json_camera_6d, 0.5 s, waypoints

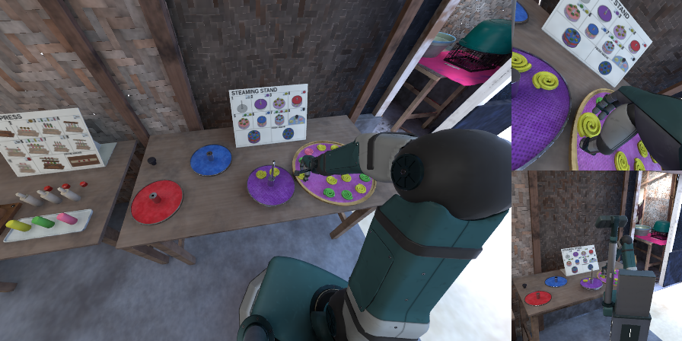R 220 14 780, 1 60 80, 5 -80 60, 49, tips 15 15 124, 22 79 126, 4 77 125. Base. Head 24 53. Camera 708, 0 -60 -80
{"arm": {"position": [0.220, 0.014, 0.780], "rotation": [-0.999, -0.035, 0.034, 0.049, -0.797, 0.602], "gripper": 0.049, "thumb": [0.015, 0.015, 0.124], "index": [0.022, 0.079, 0.126], "middle": [0.004, 0.077, 0.125]}, "base": [0.000, 0.000, 0.000], "head": [0.422, 0.921]}

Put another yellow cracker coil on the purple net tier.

{"arm": {"position": [0.102, 0.105, 0.709], "rotation": [-0.974, 0.180, -0.140, -0.228, -0.773, 0.593], "gripper": 0.034, "thumb": [0.016, 0.025, 0.123], "index": [0.021, 0.073, 0.125], "middle": [0.004, 0.074, 0.124]}, "base": [0.000, 0.000, 0.000], "head": [0.422, 0.921]}
